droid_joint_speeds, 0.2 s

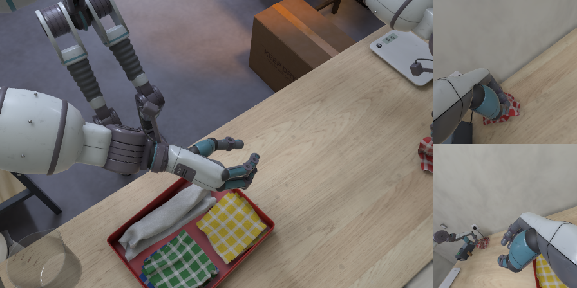R joints 141 39 -131 107 141 12 39, 787 37 1086, 0 91 -40, 100 0 -1, 26, tips 21 35 153, 30 81 155, 6 81 155. L joints 118 46 -97 48 97 -48 -4, 988 519 969, 0 0 -100, -100 9 0, 0, tips 19 -52 153, 28 -62 154, 6 -66 154. Torso joints 430. Base. Camera 1067 -233 1790, -41 29 -87, 58 81 0

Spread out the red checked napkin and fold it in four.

[-0.01, 0.00, 0.00, 0.00, 0.00, 0.00, 0.00, 0.78, 0.000, 0.000, 0.000, 0.000, 0.000, 0.000, 0.000, 0.000, 0.000, 0.25, 0.12, -0.05, 0.29, -0.05, -0.16, 0.12, 1.00, 0.000, 0.000, 0.000, 0.000, 0.000, 0.000, 0.000, 0.000, 0.000, 0.002, 0.000, 0.000, 0.00]
